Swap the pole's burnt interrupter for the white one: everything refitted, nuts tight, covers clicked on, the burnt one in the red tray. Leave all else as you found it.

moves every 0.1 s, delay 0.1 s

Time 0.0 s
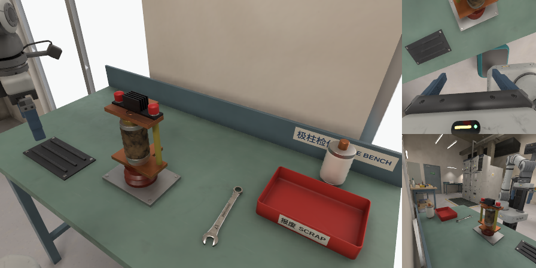C534 R406584381500600500563501422110e419495294

hold
R503496503
R508489507500502500460
R518486515499503500460
R528488524499504500460
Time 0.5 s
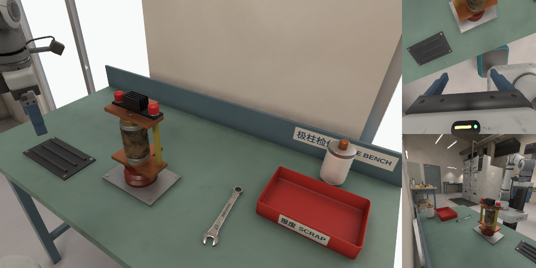C534 R409581383500600500562501421097e419495295

R536492531500504500460
R539493534500505499460
R539492533500505499468
R539492534500505500500
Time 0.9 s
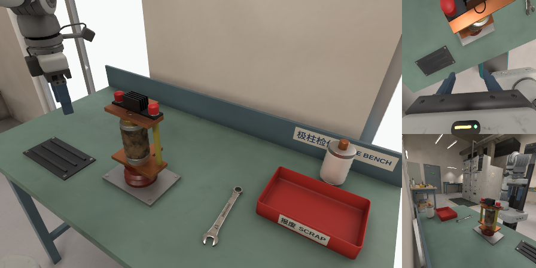C534 R422577396500600499557500418061e420497304

R539491534501505500500
R540489533501504500500
R538490532500504499500
R536493530500504499500
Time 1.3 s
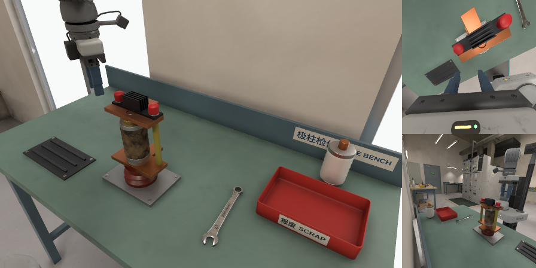C534 R438573410499600500552500415042e424500317

R527500524500504499500
R516508514
R507510505
hold
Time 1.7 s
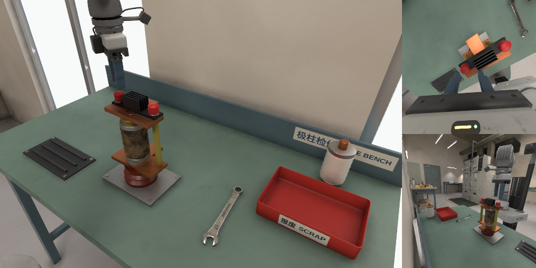C534 R447574418500600499548499412042e429505328

R500501500501501500500
hold
R499500500500500500500
R500498500500498500500
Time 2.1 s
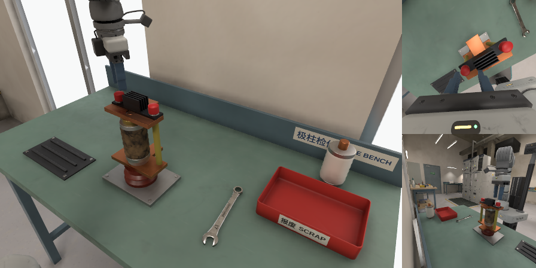C534 R448575418500600500547500412042e429505328

R500491500500492500500
R500484500500485500500
R500481500500481500500
R500483500500480500500
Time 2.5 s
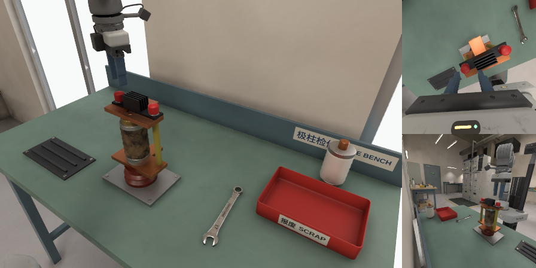C534 R447571418500600500559500419042e429505328

R500485500500480500500
R500487500500480500500
R500490500500481500500
R500492500499483500500
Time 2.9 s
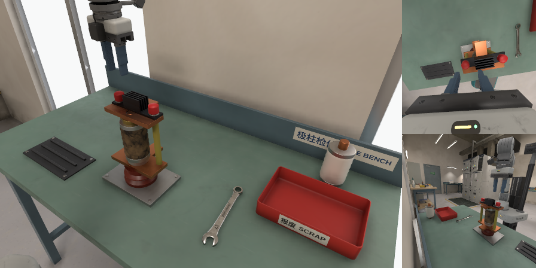C534 R447565418500600500579500439042e429505327

R500496500499489500500
hold
hold
hold
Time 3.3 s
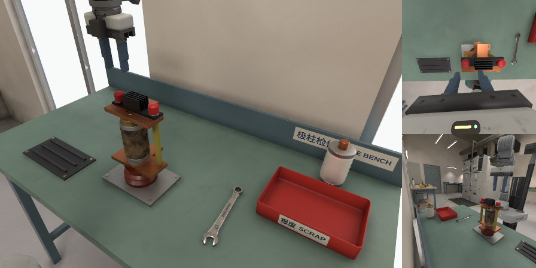C534 R448564418500600500587500450042e429505328

R500499500
R500495500e500495499
R500488500e500488499
R500481500e500480499
R500475499e500477499
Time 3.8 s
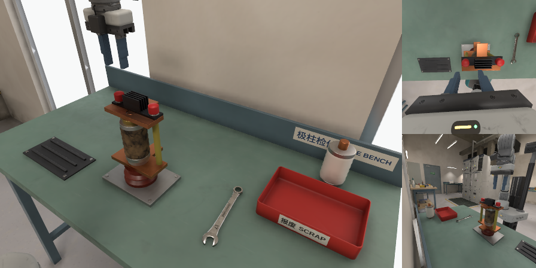C534 R448560418500600500586500450042e429503328

R500471500e500476499
R500472500e500477500
R500476500e500477500
R500478500e500477499
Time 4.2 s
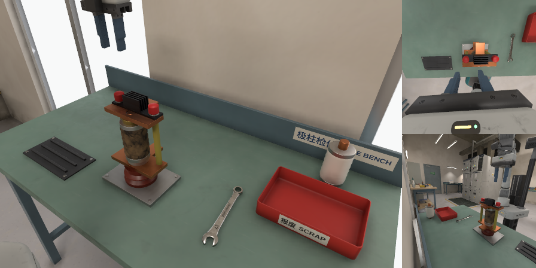C534 R448549418500600500586500450042e429494328

R500477500e500477499
R500477500e500477499
R500477500e500477499
R500478500e500477499
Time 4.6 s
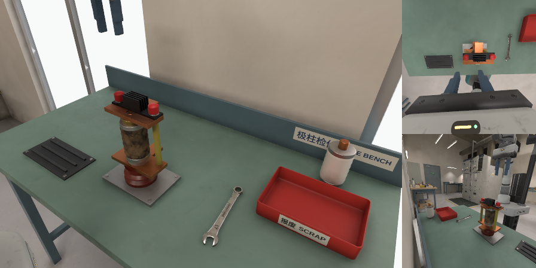C534 R448540418500600500586500450042e429485328

R500481500e500477499
R500487500e500481500
hold
hold
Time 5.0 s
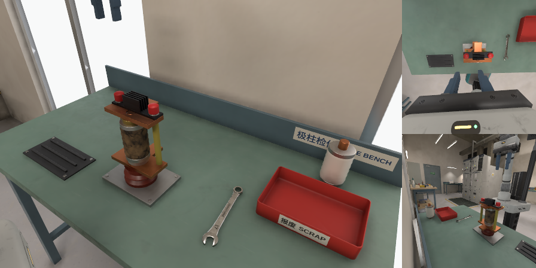C534 R448534418500600500586500450042e429476328

hold
hold
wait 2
B500500497
B501500491
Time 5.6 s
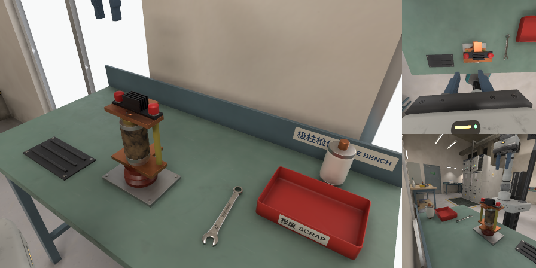C534 R448534418500600500586500450042e429475328

B501500480
B502500467
R501500500 B501500454
R501500499 B502499443
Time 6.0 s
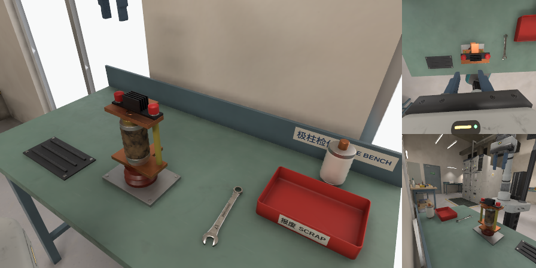C534 R453534418500600500585500447042e431475328

R501500499 B502499432
B503498422
R502500500 B503498412
B504497402
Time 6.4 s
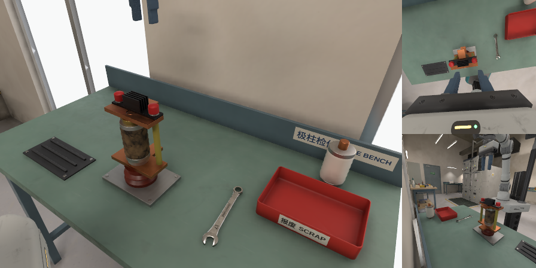C534 R472534411500600500577500436042e438475325

B505496394
R502500499 B504496386
B504495380
B505492380
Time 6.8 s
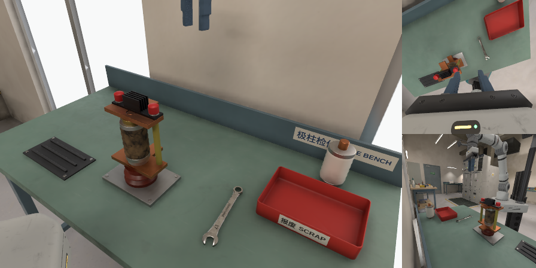C534 R502534397500600499562500421042e449475321

B505490379
B503491377
B504487379
B505485385
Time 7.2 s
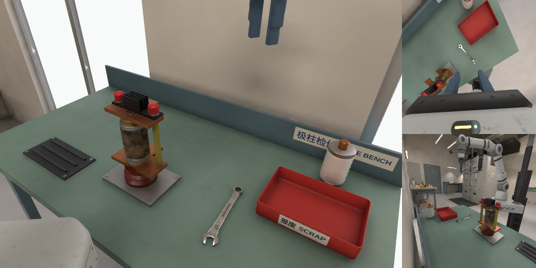C534 R531534373500600499540499408042e461475312

B502486385
B501483389
B503478405
B501479412
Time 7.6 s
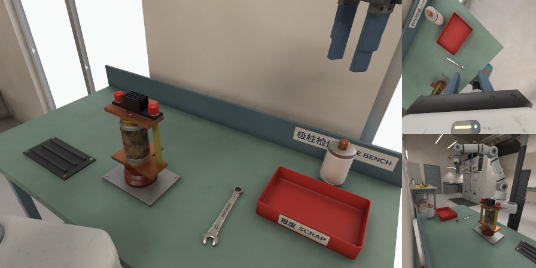C534 R554533342500600500516500401042e472475300

B500477415
B502473432
R501500495 B500474444
B498473449
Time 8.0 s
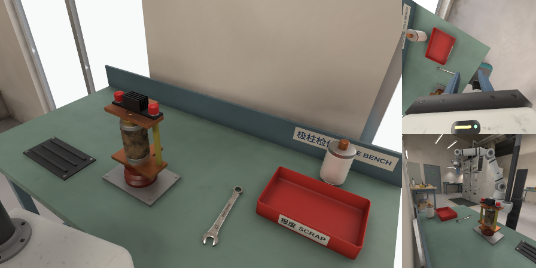C534 R567534314500600500497500400042e477475290

R499500503 B499470464
R501500498 B497470473
B496470480
R499500503 B496469491
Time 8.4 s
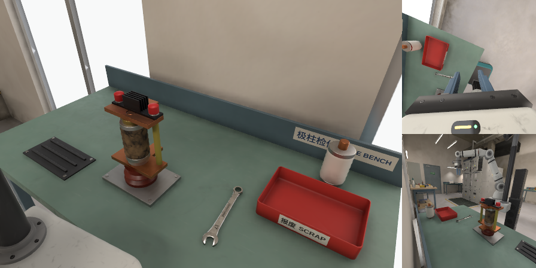C534 R571534303500600500489500401042e480475284

B498468502
R499500501 B502468516
B506468535
R501500501 B510469558
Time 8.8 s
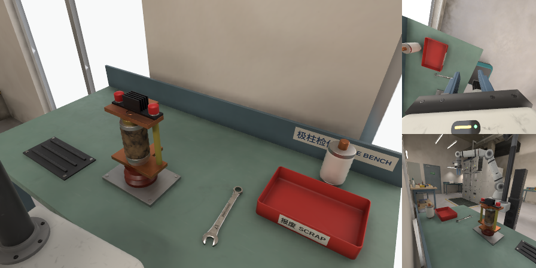C534 R572533301500600500487500401042e481475283

R500500502 B513470582
R499500503500499500500 B516471601
B518473617
R500500501 B521476629
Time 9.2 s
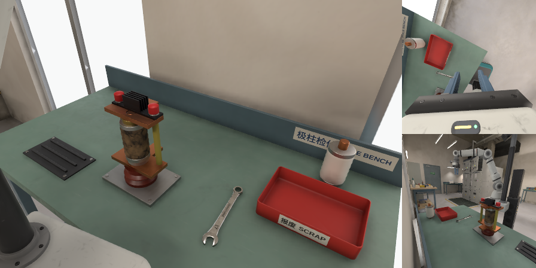C534 R574534313500600500498500400042e485475285

R500500502 B523478638
B524480643
B525483646
R500500500 B525486647
